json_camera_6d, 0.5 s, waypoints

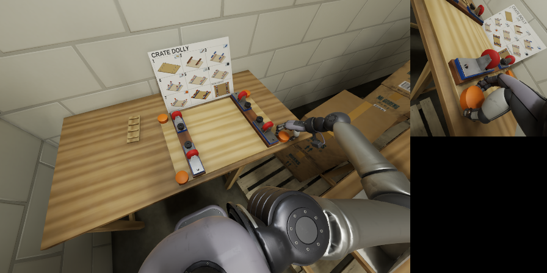R 376 -2 659, 0 54 84, -74 -57 37, 43, tips 12 12 104, 20 68 105, 6 68 105, -8 37 47. Base. Head -23 57. Camera 591, 0 -54 -84
{"arm": {"position": [0.376, -0.002, 0.659], "rotation": [-0.675, 0.618, -0.403, -0.738, -0.567, 0.367], "gripper": 0.043, "thumb": [0.012, 0.012, 0.104], "index": [0.020, 0.068, 0.105], "middle": [0.006, 0.068, 0.105], "ring": [-0.008, 0.037, 0.047]}, "base": [0.000, 0.000, 0.000], "head": [-0.398, 0.999]}

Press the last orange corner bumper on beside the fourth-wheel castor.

{"arm": {"position": [0.376, -0.001, 0.663], "rotation": [-0.675, 0.618, -0.402, -0.737, -0.567, 0.367], "gripper": 0.028, "thumb": [0.016, 0.045, 0.094], "index": [0.018, 0.052, 0.103], "middle": [0.005, 0.051, 0.101], "ring": [-0.008, 0.036, 0.047]}, "base": [0.000, -0.001, 0.001], "head": [-0.399, 0.999]}
